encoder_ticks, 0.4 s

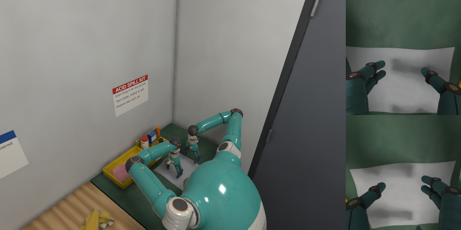R joints 71 99 -57 137 -89 76 65, 337 -307 61, -2 1 -100, -100 9 2, 76, tips 0 -47 145, 12 46 147, -12 46 147. L joints 114 15 -82 92 -89 83 95, 360 -136 53, -1 1 -100, 99 -11 -1, 75, tips 0 47 146, 12 -46 147, -12 -46 147. Torso joints 420. Base. Camera -188 652 1117, 49 -68 -55, -80 -60 3
2860,3170,1401,3610,1037,2916,2783,76,0,-47,145,12,46,147,-12,46,147,3342,2222,1119,3097,1033,2990,3125,75,0,47,146,12,-46,147,-12,-46,147,420,0,0,2048

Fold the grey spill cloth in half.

2823,3150,1381,3621,969,2888,2807,76,0,-47,146,12,46,147,-12,46,147,3322,2217,1098,3130,1006,2972,3169,76,0,47,146,12,-46,147,-12,-46,147,420,0,0,2048
